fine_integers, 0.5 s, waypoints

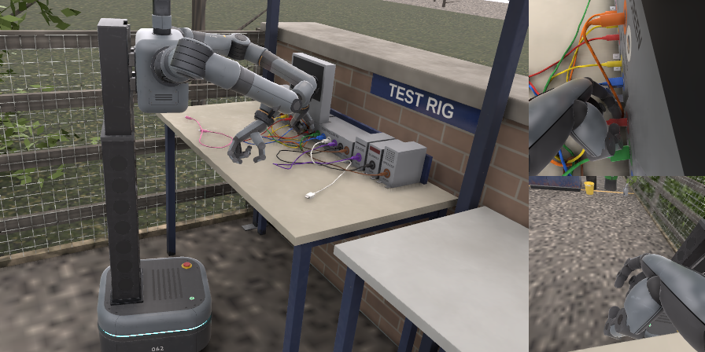R 278 -436 991, 5 -47 -88, -97 19 -15, 18, tips 17 23 108, 26 71 109, 6 44 75, -13 40 67. L 673 138 878, 59 -12 -80, 47 -76 46, 0, tips 14 -36 107, 25 -55 110, 6 -45 64, -14 -43 56. Base. Camera -25 -1766 1568, 24 88 -41, 97 -23 7
27755,-43632,99075,17509,-22017,5942,1820,1727,2250,10779,2612,7051,10911,560,4390,7452,-1308,4004,6701,67281,13784,87846,25592,8827,7876,0,1395,-3567,10704,2464,-5519,11007,560,-4469,6351,-1356,-4277,5591,0,0,0

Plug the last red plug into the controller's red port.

27903,-43669,98974,17508,-22002,5921,1842,1732,2229,10780,2578,7066,10914,560,4391,7462,-1304,4004,6690,67475,13739,87846,25493,8765,8038,90,1864,-4697,10189,2360,-4199,10180,560,-4472,6406,-1355,-4284,5590,15,0,-12
